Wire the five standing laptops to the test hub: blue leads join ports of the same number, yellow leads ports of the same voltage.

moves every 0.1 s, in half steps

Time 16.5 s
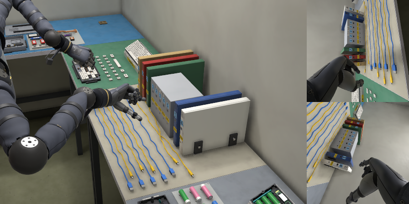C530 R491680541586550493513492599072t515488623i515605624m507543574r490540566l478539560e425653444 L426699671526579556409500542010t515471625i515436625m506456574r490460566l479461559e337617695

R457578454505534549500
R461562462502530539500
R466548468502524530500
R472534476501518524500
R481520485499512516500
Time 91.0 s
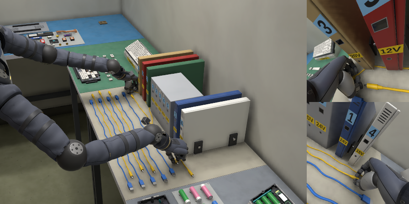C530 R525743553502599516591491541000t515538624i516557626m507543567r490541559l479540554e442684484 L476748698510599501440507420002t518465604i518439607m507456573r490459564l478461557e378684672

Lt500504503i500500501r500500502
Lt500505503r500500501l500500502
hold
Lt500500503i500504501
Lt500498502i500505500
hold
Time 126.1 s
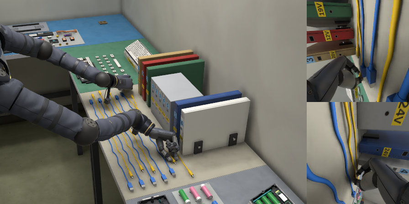C530 R522744556531560427592499539000t515539624i516559627m506544569r490540561l479540555e446686517 L466744702496560580400501494000t515462624i516441626m506456568r490460560l479460554e372681678

R493482495m500500497r500500497l500500498 L493480499m500500497r500499497l500500498
R486468494t501508497i501488496m500500497l500500498 L487466496500498500500t501494499i501508498m500500497l500499498
R467464488t501506498i500492497m500500497r500501498 L467464488500494500500t501496499i501506498r499499499l500499499
R445470480t501505499i500493498m500500499l500501499 L447470479500490500500m500499500l500499501
R428480473500502500500t501507498r499502500l500501500 L433480473500488500500m500500501r499499501e463490521
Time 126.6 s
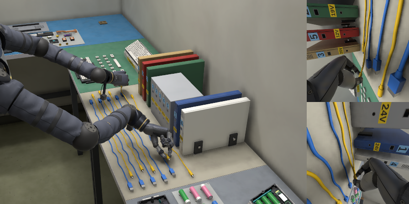C530 R514737554531561427592500539000t515536624i516557626m506544565r491540558l479540553e446685508 L459737700492560579400500490000t515463624i516442626m506456565r490459558l479459552e366679682

R418488470t501508498i501492498m500500501 L421488468500486500500t500494498i501507498
R410494467500504500500t501509497i502491497e486510449 L413494465500484500500t500492498i501508498
R404498465t501510497i502490497m500500499r500501499e483510453 L409498465500484500500t500491497i501509497m500500499r500499499l500500499
R402500466498504501500t501511497i502489496l500500499e480514456 L408500463501484502500i502510497m500500498r500499498
R402502466t501512496i502488496m500501498r500501498e478516462 L408502463501482502500t501490497i502511496l500499498
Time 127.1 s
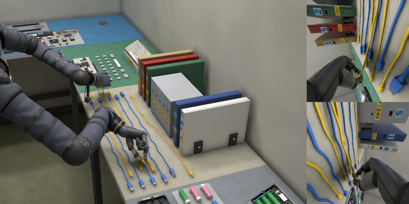C530 R490735545529561426593500537000t515537624i516557626m506544565r490542558l478541553e442688493 L435735690482560578403501477000t515463624i516442626m506456565r490458558l478459553e355678686

R408502468m500501498l500501498e476516465 L411502466500482500500m500499498
R415502469498504501500e477514471 L418500470500484500500r500500499
R435502477t501511497i501488496r500501499 L436502476501488502500
R457500486 L461502484501492502500
R481502494t501509497i501489496 L483500493t501491497i501509497
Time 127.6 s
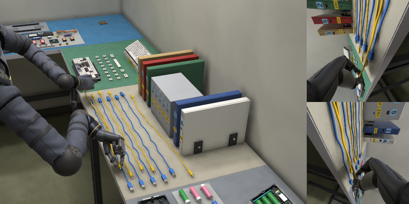C530 R470735538528561426594500535000t515537625i516557626m506545563r490543556l478542551e437692486 L416735682473560575406501465000t515463624i516442626m507455563r490457556l478458551e347680687

Rt501506498i501493498l500499501 Lt500494498i500506498
R500500500i501494498m500499502r500499502l501499502 Lt500495499i500504499m500501502r500500501l501501501
Rm500499503r500499503 Li501505499m500501503r500501502l501501502
Rt500507498m500499503r500499503l501499502 L499500498m500501503r500501503
R497504499502500495500l500499502 L496504497502500495500m500501502l500501502
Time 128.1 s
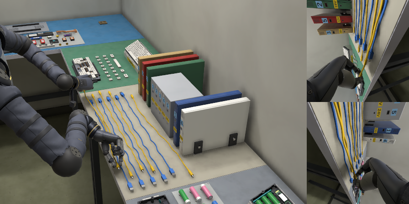C530 R469735538528561425594500535000t516537625i516558626m506544566r490542559l479541553e437692486 L415735682472560575406500465000t515463625i516441626m507456566r490458558l479459553e347680687

R492508497504500487500 L492508497504500489500
R486514494508500480500 L484514495506500481500
R480518492510500475500 L479520493509500473500
R481522494509500473500 L480522492511500472500
R485524496508500476500 L486522494509500478500
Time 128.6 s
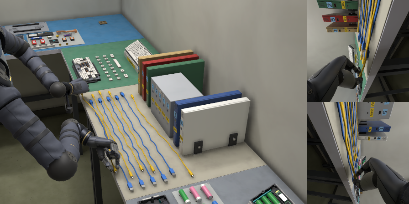C530 R466739536539559430592480534000t515537625i516558626m506544566r490542559l478540554e432695484 L411739681483559579408520465000t515463625i516441626m507456567r490458560l478460554e343683685

R495524498505500484500 L494524496506500486500
R503524501e482516500 L501526502
R505524502e482516500 L505524502
R505520502e485514501 L505520502
R503516501i501492498m500500501r500499501e487512500 L503516501t502495498m500500501
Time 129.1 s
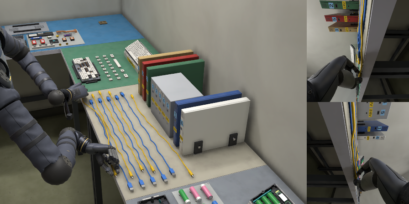C530 R466745537543558431590472533000t513538624i516559626m506544566r490542559l478540554e428700485 L412745681487558581410528466000t513463624i516441626m507456567r490458560l478460554e343687683

R504514500t504507498i501490497r500499500e487510497 L503514501500500500500t504494498i501508497
R504514500t505508498i502489497m500500499r500500499l501501499 Lt504493498i501509497m500499499r500500499l501499499
R504512500i502488496m500500498r500501498 Lt505492498i502510497m500499498r500499498
R502506499t505510497i502487496m500500497r500501498l500501498 L500504500t505491497i502511496m500500497l501499498
R499496498t505511497i502486496r500501498e490504489 L500496500497502504500t504490497i502512496m500500497r500499498l500499498e500488509
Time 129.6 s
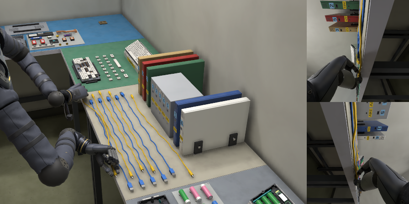C530 R466745537544558431590472533000t513538624i516559626m506544565r490542558l479541553e426701485 L412745681488557581410529466000t514462624i516441626m507456566r490458558l479459553e343687683

R499478498499494503500m500501498r499501498l500501498e485502483 L499478498497506504500t504491497r500499498
R498460501499490503500e486498476 L500458496499510503500m500499498
R503448505496480502500t502509498i502491497e487494470 L506446495502518504500t501493498i501508498
R509448513495472503500t501506498i501494498m500500501r500500501l500499501e499484467 L515446495503528505500t500495499i501505499m500500501r500501501l500501501
R516452523495466503500m500499502r500499502l501499502 L527452495503534505500m500501503r500501502
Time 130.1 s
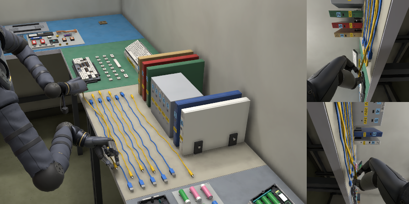C530 R467735538552557436585475547000t516536625i516557626m506545564r490543557l478542551e424700478 L414735680498557582405526480000t516463624i516442626m507455563r490457557l478458552e340679688

R523460533495464503500t501507498m500499503 L536462495504536507500m500501504l501501502
R524470539495462503500r500499502l501499502 L540470495502538508500r500501502
R523474542493462504500t501508498m500500502 L542474495501538506500t501493498i501507498r500500501
R522474543493464504500t500509497i501492497 L544474494503536505500t501492497i501508497m500500499
R524476548495464503500t500510497i501491497m500500499r500500499l500500499 L546476490503536505500t501491497i501509497r500499499l500500499
